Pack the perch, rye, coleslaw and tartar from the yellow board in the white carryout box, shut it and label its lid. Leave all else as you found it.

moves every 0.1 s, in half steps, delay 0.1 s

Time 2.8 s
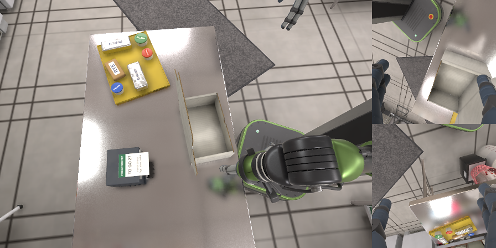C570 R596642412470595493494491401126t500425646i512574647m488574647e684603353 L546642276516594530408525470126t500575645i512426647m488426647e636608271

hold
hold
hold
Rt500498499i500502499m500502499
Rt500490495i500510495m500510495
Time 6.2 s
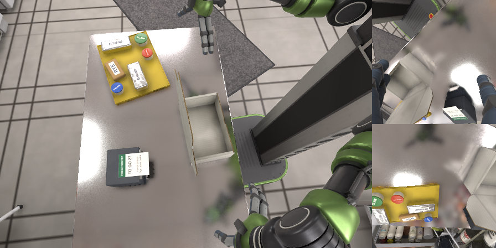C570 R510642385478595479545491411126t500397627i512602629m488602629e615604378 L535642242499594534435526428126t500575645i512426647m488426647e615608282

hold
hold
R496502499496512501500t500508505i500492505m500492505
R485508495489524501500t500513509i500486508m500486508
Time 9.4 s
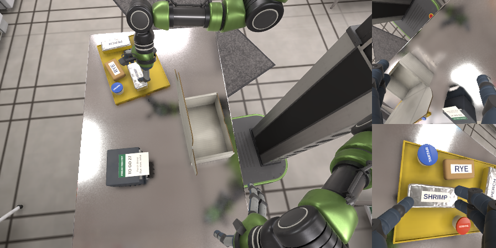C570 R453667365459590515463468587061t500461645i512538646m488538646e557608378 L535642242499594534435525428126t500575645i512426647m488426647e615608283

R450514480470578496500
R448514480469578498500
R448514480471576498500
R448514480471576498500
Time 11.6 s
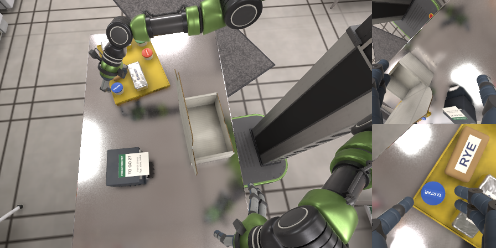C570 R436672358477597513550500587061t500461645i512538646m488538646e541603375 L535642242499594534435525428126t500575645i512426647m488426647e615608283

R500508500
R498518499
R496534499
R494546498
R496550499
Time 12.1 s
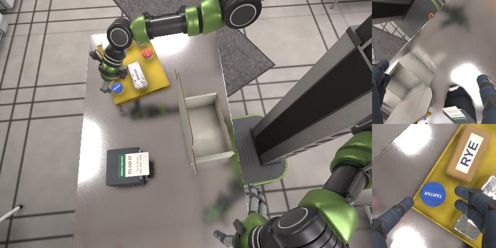C570 R435676358478597513550500587061t500461645i512538646m488538646e540602375 L535642242499594534435525428126t500575645i512426647m488426647e615608283

R498548499t500504500i500496500m500496500
R500538500t500505500i500495500m500495500
R502528501t500505500
Rt500505500i500495500m500495500
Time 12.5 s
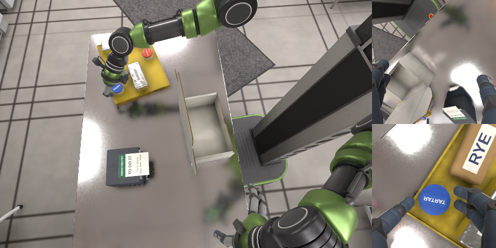C570 R434683358478597513550500587054t500464645i512535646m488535646e537600375 L535642242499594534435525428126t500575645i512426647m488426647e616608283

Rt500505500i500495500m500495500
R502502501t500505500i500495500m500495500
Rt500505500i500495500m500495500
Rt500505500i500495500m500495500
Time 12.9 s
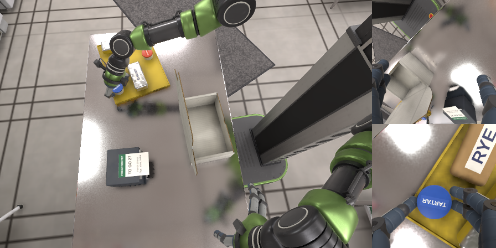C570 R434685358477597513550500587043t500470645i512530646m488530646e536600375 L535642242499594534435525428126t500575645i512426647m488426647e616608283

Rt500505500i500495500m500495500
Rt500499500i500500501m500495500
Rt500503499i500498499m500499499
Rt500506498i500496499m500497499
Ri500497499m500498499
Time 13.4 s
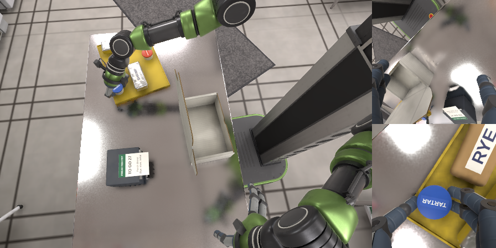C570 R434685358477597513550500587039t500472645i512527646m488527646e536600375 L535642242499594534435525428126t500575645i512426647m488426647e616608283

R502496501
R502482501i500497499m500496499
R502466501i500496499
R504442499
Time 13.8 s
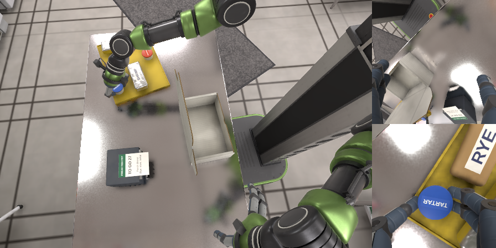C570 R434682358477597513550500587038t500473645i512528646m488527646e537601375 L535642242499594534435526428126t500575645i512426647m488426647e615608283

R512426502500498500500
R543430515499492502500
R581446528499484502500
R615464540499478502500
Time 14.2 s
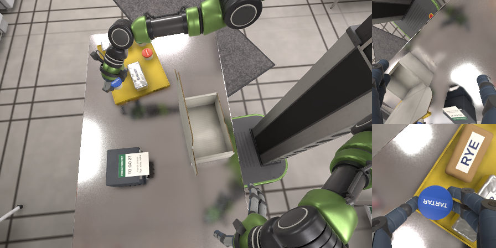C570 R439673359476596512547501588038t500473645i512528646m488527646e545604376 L535642242499594534435526428126t500575645i512426647m488426647e616608283

R635474544499476502500
R642480547499474502500
R644482548499474502500
R645482546501472503500
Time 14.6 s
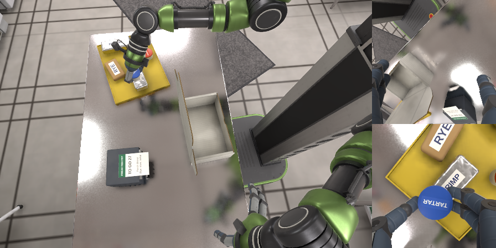C570 R463669367473596507532502595038t500473645i512528646m488527646e567610379 L535642242499594534435525428126t500575645i512426647m488426647e615608283

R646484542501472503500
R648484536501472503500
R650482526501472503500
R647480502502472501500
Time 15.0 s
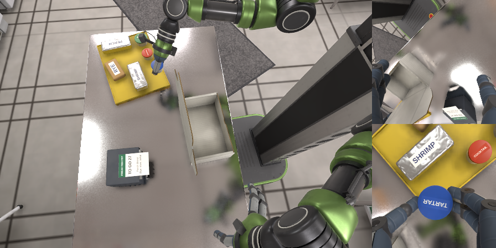C570 R485666373471595504518502598038t500473645i512528646m488527646e588610378 L535642242499594534435526428126t500575645i512426647m488426647e615608283

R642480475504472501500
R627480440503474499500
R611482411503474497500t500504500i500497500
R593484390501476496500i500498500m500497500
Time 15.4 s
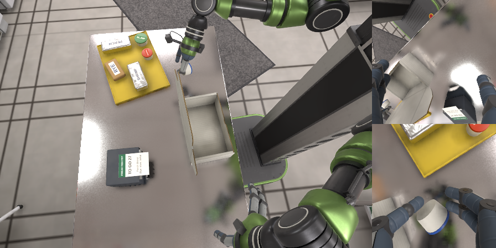C570 R505663364471596501503500600029t500478644i512524646m488524645e606606377 L535642242499594534435525428126t500575645i512426647m488426647e615608282

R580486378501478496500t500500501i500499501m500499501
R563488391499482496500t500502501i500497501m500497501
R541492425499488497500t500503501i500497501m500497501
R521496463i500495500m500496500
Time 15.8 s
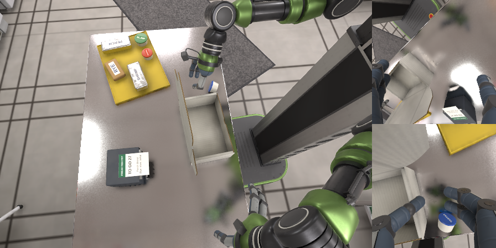C570 R514662349472596500495499600025t500479645i512522647m488522646e612604387 L535642242499594534435525428126t500575645i512426647m488426647e615608282

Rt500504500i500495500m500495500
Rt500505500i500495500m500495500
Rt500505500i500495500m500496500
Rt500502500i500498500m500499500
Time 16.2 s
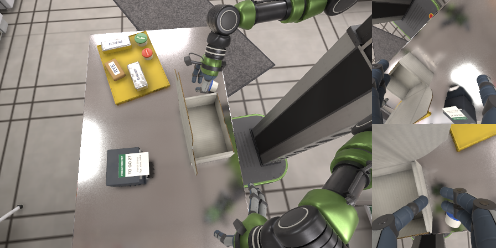C570 R515662347472596499494499600014t500485645i512516647m488516646e612604388 L535642242499594534435525428126t500575645i512426647m488426647e615608282

Rt500488500i500510500m500510500
Rt500479500i500520500m500519500
Rt500477500i500522500m500521500
Rt500485500
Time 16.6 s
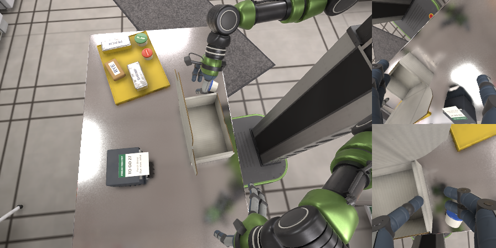C570 R515662347472596499494499600046t500468646i512531647m488531647e612604388 L535642242499594534435525428126t500575645i512426647m488426647e615608282

hold
hold
hold
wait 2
R504502506499504491500t500497500i500503500m500503500
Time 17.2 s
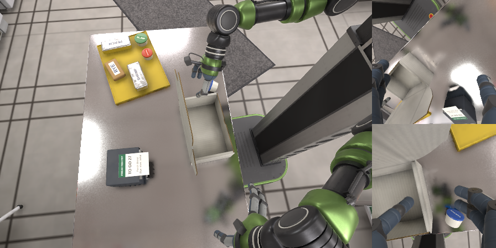C570 R515662347472596499494499600060t500461646i512538647m488538646e612604388 L535642242499594534435525428126t500575645i512426647m488426647e615608282

R508504513499508478500
R512508525497514461500
R517512536496520446500i500501500
R519514543493524434500
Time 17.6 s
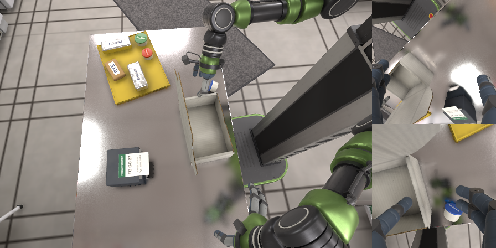C570 R517663350488599499500501600066t500458646i512541647m488541646e608606385 L535642242499594534435525428126t500575645i512426647m488426647e615608282

R522514546493526430500
R522518548491526427500
R524524546491526427500
R525534543491524427500
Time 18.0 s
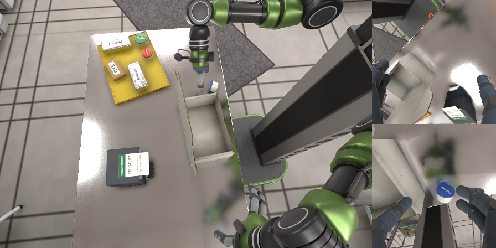C570 R521666357526596493515503599066t500458646i512541647m488541646e595609379 L535642242499594534435525428126t500575645i512426647m488426647e615608282

R530540536491524427500
R535542523489520428500
R539536509486514430500
R537524498485508440500
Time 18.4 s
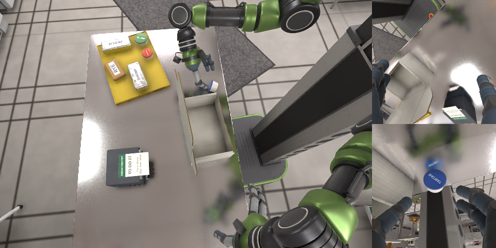C570 R527672361560579483527500596066t500458646i512541647m488541646e582611379 L535642242499594534435525428126t500575645i512426647m488426647e615608283

R530512491487502453500
R520504492491500471500
hold
hold
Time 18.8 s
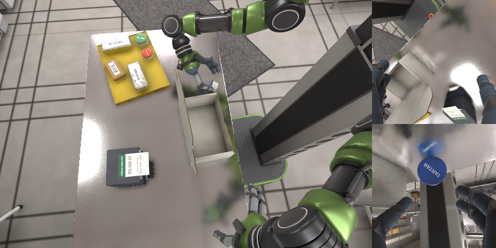C570 R531673360574563478528500596066t500458646i512541647m488541646e575611380 L535642242499594534435525428126t500575645i512426647m488426647e615608283

hold
R502498501
hold
R502500501
R502510501
R503522499
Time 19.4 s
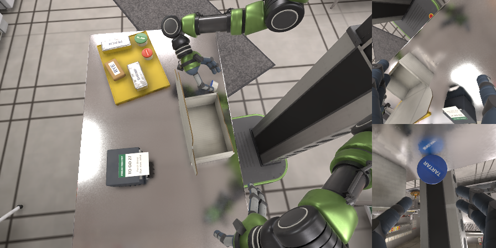C570 R531674360575563478528500596066t500458646i512541647m488541646e575611380 L535642242499594534435526428126t500575645i512426647m488426647e615608282

R501536498
R500548500
R500552500
R500548500t500504500i500496500m500496500
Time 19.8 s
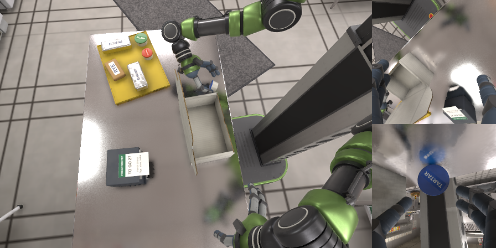C570 R531680360575563478528500596066t500458646i512541647m488541646e572610380 L535642242499594534435525428126t500575645i512426647m488426647e615608282

R502538501t500505500i500495500m500495500
R502528501t500505500i500495500m500495500
Rt500505500i500495500m500495500
R502508501t500505500i500495500m500495500
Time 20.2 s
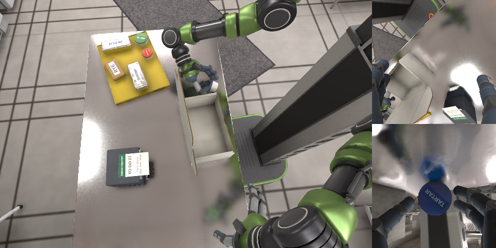C570 R531685360575563478528500596056t500463646i512536647m488536646e570610380 L535642242499594534435525428126t500575645i512426647m488426647e615608283

Rt500505500i500495500m500495500
Rt500505500i500495500m500495500
Rt500505500i500495500m500495500
Rt500505500i500495500m500495500
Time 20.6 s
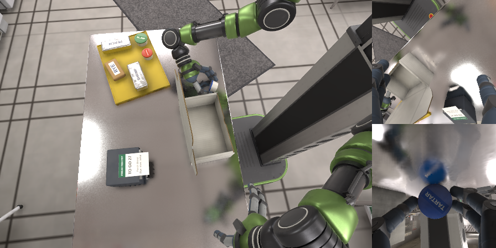C570 R531686360575563478528500596044t500469646i512531647m488530647e569610380 L535642242499594534435526428126t500575645i512426647m488426647e615608282

Rt500505500i500495500m500495500
Rt500501500i500499500m500495500
Rt500501500m500499500
Rt500505499i500496499m500498500
Rt500509498i500494499m500496499
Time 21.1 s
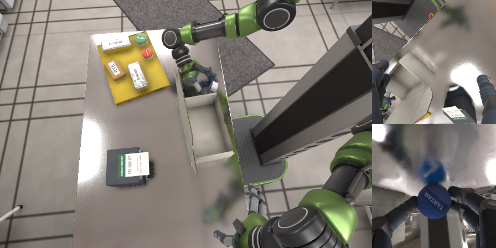C570 R531686360575563478528500596040t500471646i512529647m488527647e570610380 L535642242499594534435525428126t500575645i512426647m488426647e615608283

R503490499t500508498
R502478501i500493498m500495498
R502460501
R500444500502498507500
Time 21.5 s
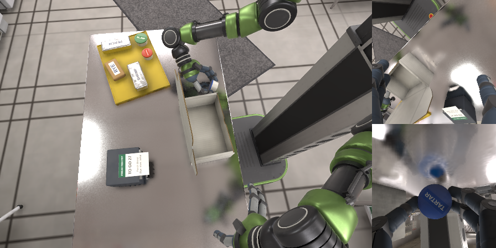C570 R531683360575563478528500596038t500472645i512528647m488527646e571610380 L535642242499594534435525428126t500575645i512426647m488426647e615608283

R494430498504494525500i500494499m500495499
R490418492508488545500
R490414480509482560500
R493416464509478567500t500507498i500493499m500494499
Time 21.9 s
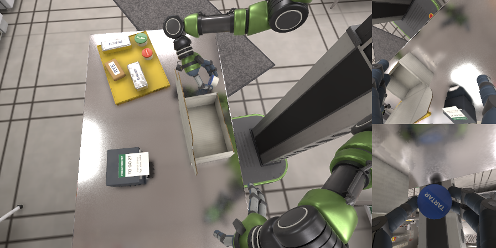C570 R529672359562577484523502597039t500472645i512528647m488527646e582611379 L535642242499594534435526428126t500575645i512426647m488426647e615608283

R497424446507476570500t500508498
R498434432507476570500t500509498i500492498m500493499
R500450422505474572500
R500464413503474571500
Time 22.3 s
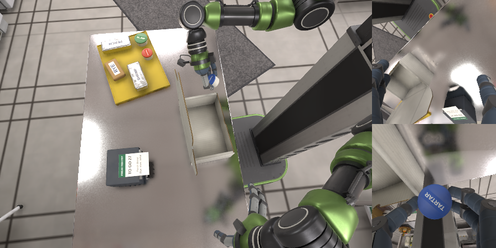C570 R527662350530595494508503600038t500472645i512528647m488527646e597609382 L535642242499594534435526428126t500575645i512426647m488426647e615608282

R500478409501474570500
R500490407500476572500
R499500404499476571500
R500508407499476571500
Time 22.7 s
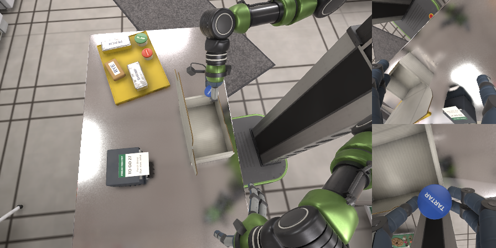C570 R526660336493600497493502600038t500472645i512528647m488527646e606606393 L535642242499594534435526428126t500575645i512426647m488426647e615608282

R500512420496478560500
R501514437496482547500
R501512460496488530500
hold
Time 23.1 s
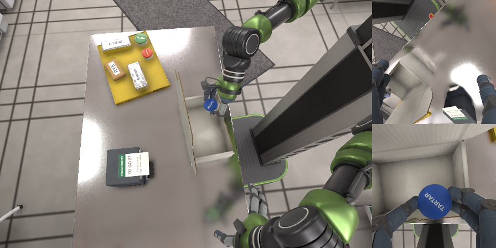C570 R526662324465593494482500598038t500472645i512528647m488527646e605604403 L535642242499594534435525428126t500575645i512426647m488426647e615608282

hold
hold
hold
hold
hold
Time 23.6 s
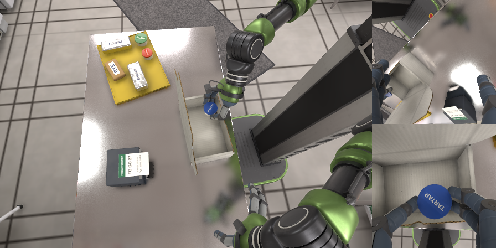C570 R526662323463593493481500598038t500472645i512528647m488527646e605603404 L535642242499594534435525428126t500575645i512426647m488426647e615608282

hold
R499502502
hold
hold
R500500500
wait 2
R500518500
R500538500
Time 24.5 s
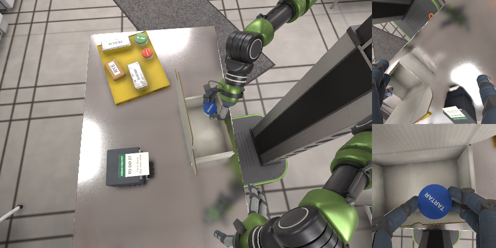C570 R525663324463593493481500598038t500472645i512528647m488527646e605604404 L535642242499594534435525428126t500575645i512426647m488426647e615608282

R502570501
R502590501
R502594501
R502586501
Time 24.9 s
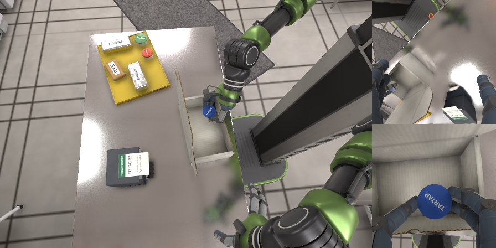C570 R525673323463593493481500598038t500472645i512528647m488527646e604604402 L535642242499594534435525428126t500575645i512426647m488426647e615608282

R501568503
R502552501t500507499i500494499m500494499
R502532501t500502500i500498500m500498500
R502518501t500499500i500501500m500501500
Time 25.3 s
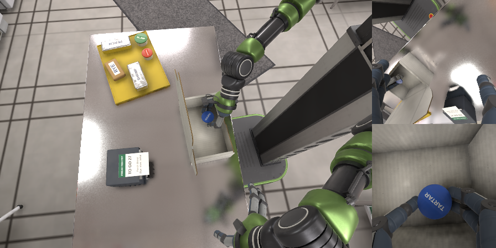C570 R525685323463593493481500598039t500472646i512528647m488527647e602605401 L535642242499594534435525428126t500575645i512426647m488426647e615608282

Rt500498500i500502500m500502500
Rt500497500i500503500m500504500
R502500501502500501500t500496500i500504500m500505500
Rt500492500i500507500m500508500
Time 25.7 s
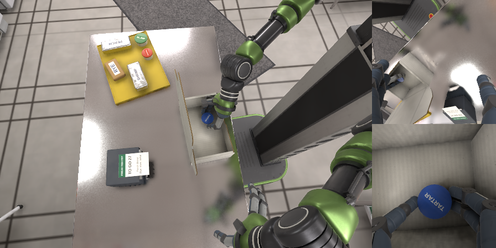C570 R525686324463593493481500598044t500469646i512531647m488530647e602605401 L535642242499594534435525428126t500575645i512426647m488426647e615608282

hold
R500498500
hold
hold
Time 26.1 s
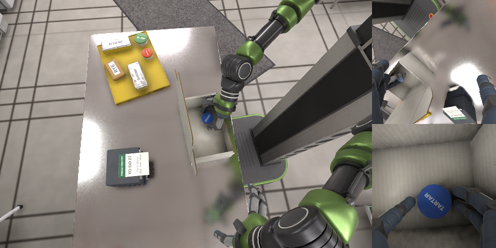C570 R525685324463593493481500598057t500462646i512537647m488537647e602605401 L535642242499594534435525428126t500575645i512426647m488426647e615608282

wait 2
R502500501
R502494501
R502482501
R502458501
R500432500
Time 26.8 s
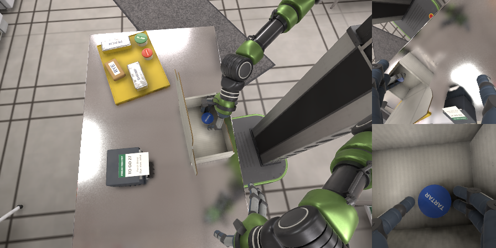C570 R525683324463593493482500598057t500462646i512537647m488537647e602605401 L535642242499594534435525428126t500575645i512426647m488426647e615608282

R499406502
R499384504
R487392525500502500500t500493500i500507500m500507500
R471426560501504498500
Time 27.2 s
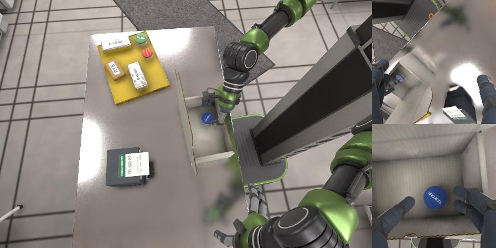C570 R525667324463593493481500598060t500461646i512538647m488538647e605604403 L535642242499594534435525428126t500575645i512426647m488426647e615608282

R451462593503506497500
R439488614504506495500
R434500623504506495500
R432506629504506495500
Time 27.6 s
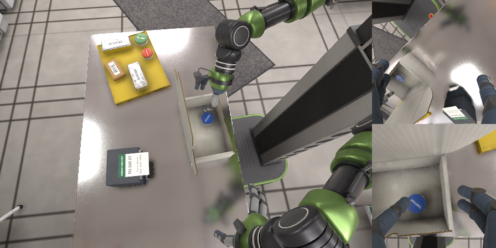C570 R516663340465594495484499599071t500456646i512543647m488543647e612603393 L535642242499594534435525428126t500575645i512426647m488426647e615608282

R430510630504506495500
R426510629503506497500
R424512628501506496500
R420512627501508496500
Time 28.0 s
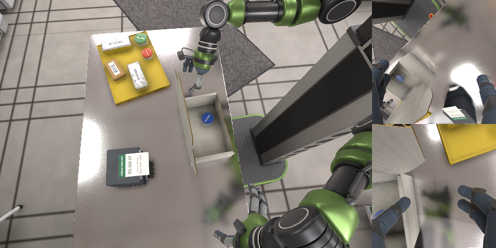C570 R503665362468595497488499599071t500455646i512544647m488543647e607606379 L535642242499594534435525428126t500575645i512426647m488426647e615608282

R416512626499508496500
R413512622498508495500
R410512619498506495500
R407512616496506494500
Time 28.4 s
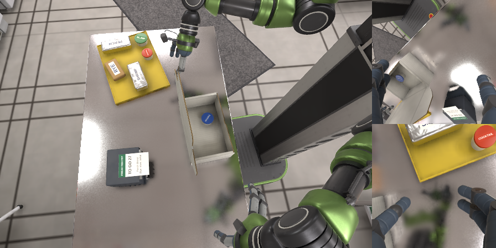C570 R491667378470595497491501600071t500455646i512544647m488543647e590610376 L535642242499594534435525428126t500575645i512426647m488426647e615608283

R405512615496506494500
R405512615495506496500
R405512615493508495500
R408510614492506497500
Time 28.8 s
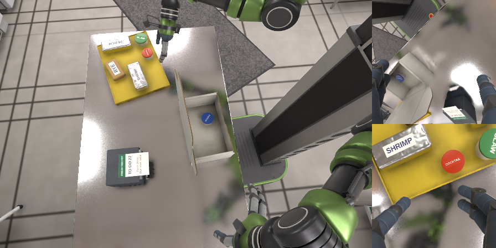C570 R476669396472596494494504600071t500455646i512544647m488543647e570610383 L535642242499594534435525428126t500575645i512426647m488426647e615608283

R408510614492506497500
R410510615492506497500
R417508607494506498500
R431506588494506498500
